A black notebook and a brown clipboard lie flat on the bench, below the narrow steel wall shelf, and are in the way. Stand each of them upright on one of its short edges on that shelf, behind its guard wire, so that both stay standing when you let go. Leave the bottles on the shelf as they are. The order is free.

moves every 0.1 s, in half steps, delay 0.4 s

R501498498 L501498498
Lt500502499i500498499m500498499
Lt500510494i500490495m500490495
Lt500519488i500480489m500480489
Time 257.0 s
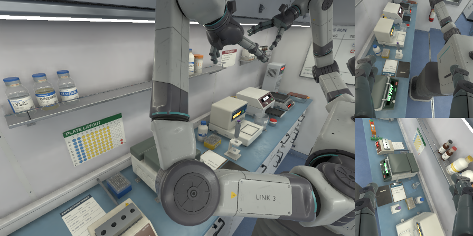C528 R603516473424565490457462582126t500425646i512574647m488574647e704555484 L551524385557561555574490433126t500575645i512426647m488426647e510568303

Lt500523483i500476484m500476484
Lt500518485i500481486m500481486
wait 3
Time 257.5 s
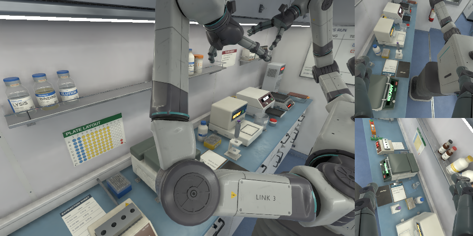C528 R603516473424565490456462582126t500425646i512574647m488574647e704555484 L550524385557561555574490433126t500588638i512413640m488413640e510568303

hold
Rt500498499i500503499m500503499
Rt500490494i500510495m500510495
Rt500481487i500520488m500520488
Rt500477483i500524484m500524484
Rt500482485i500520486m500520486
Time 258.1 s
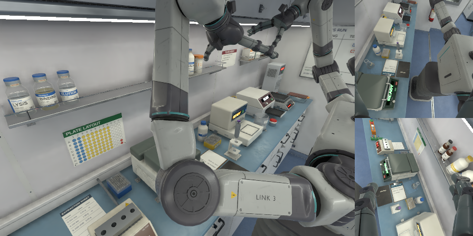C528 R603516473424565490456462582126t500425646i512574647m488574647e704555484 L550524385557561555574490433126t500602626i512400630m488400630e510568303

hold
hold
hold
L504502499i500501500m500501500
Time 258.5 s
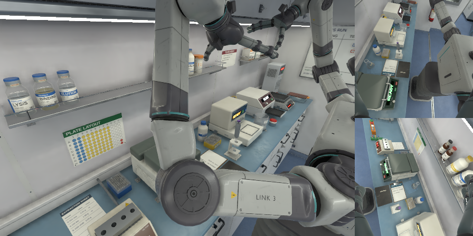C528 R603516473424565490456462582126t500405632i512594635m488594635e704555484 L550524385557561555574490433126t500602626i512400630m488400630e510568303

L512522507499500502500t500495504i500504502m500504502
L519546518497500505500
L525568529496500507500t500495505i500501501m500501501
L529580534496502509500t500498501i500502501m500502501
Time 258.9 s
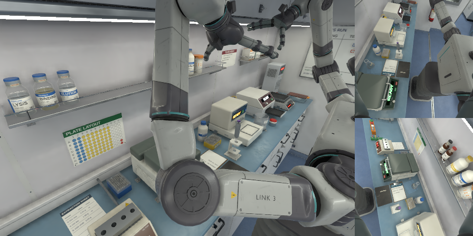C528 R603516473424565490456462582126t500399626i512602629m488602629e704555484 L550524385557561555574490433126t500602626i512400630m488400630e510568303

L530586538496502509500t500499501i500499500m500499500
L530594540496502509500e498526499
L530596540494502510500i500499499m500499499e496522501
L532594540494502510500
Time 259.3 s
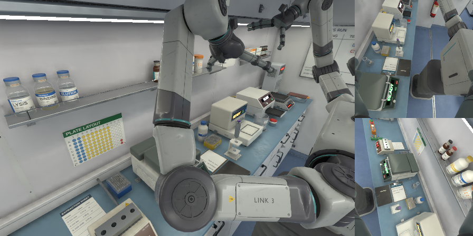C528 R603516473424565490456462582126t500399626i512602629m488602629e704555484 L554535390555564553574491434126t500597630i512404633m488404633e510571303

L533596541494500508500
L531596542494500508500
L529594542494502510500
L529594542496502509500
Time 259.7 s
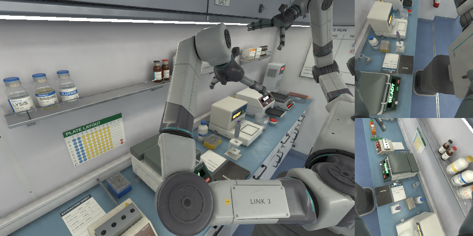C528 R603516473424565490456462582126t500399626i512602629m488602629e704555484 L561559400551571549574494433126t500596630i512404633m488404633e509578304

L530594540496502509500e499520529
L530594540494502510500e500514535
L530596540494500510500
L531594542494500510500
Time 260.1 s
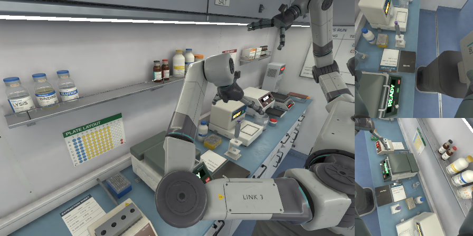C528 R603516473424565490456462582126t500399626i512602629m488602629e704555484 L566577409547575546573495432126t500596630i512405633m488405633e508582308

L528594540496500509500
L528594540496502509500
L528596540494502510500
L528594540494500510500
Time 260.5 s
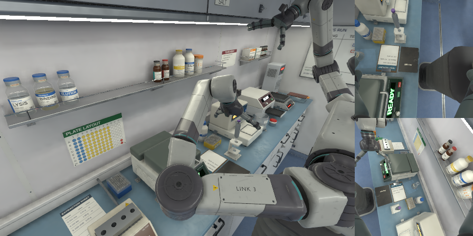C528 R603516473424565490457462582126t500399626i512602629m488602629e705555484 L573601419542581541573497431126t500596630i512405633m488405633e508588318

L530596540495500512500
L530596538495500512500e516518558
L526598533489500515500
L521600526486500518500
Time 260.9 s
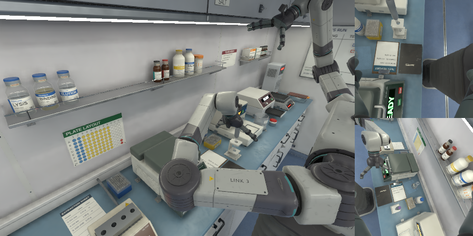C528 R603516473424565490457462582126t500399626i512602629m488602629e705555484 L578622429537585537572499431126t500596630i512405633m488405633e510594329

L519604518482500521500
R501496496 L516604515479500524500
L515604511477500524500
L515602511477500524500
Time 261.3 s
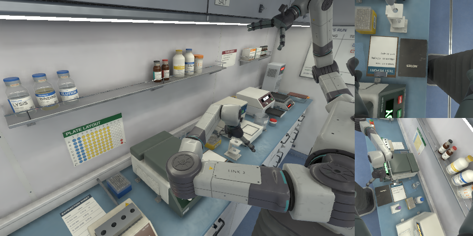C528 R604516473424565490456462582126t500399626i512602629m488602629e704555484 L584644436528592529572500430126t500596630i512405633m488405633e514598343

L515600511479500524500
L513592509482500521500
L509580504487500515500
L506568501492500510500
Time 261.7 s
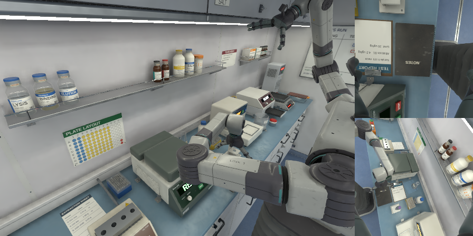C528 R604516473424565490457462582126t500399626i512602629m488602629e704555484 L586665439514598515572500430126t500596630i512405633m488405633e520600354

L502558500
L501550498499500502500
L500528498
hold
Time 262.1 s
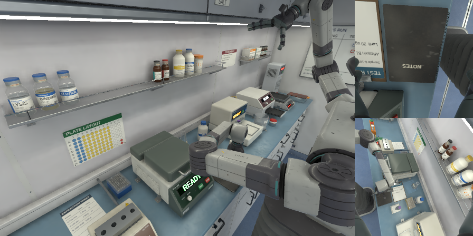C528 R604516473424565490457462582126t500399626i512602629m488602629e704555484 L588686441500600501571501430126t500596630i512405633m488405633e531607368

L501498498
hold
hold
hold
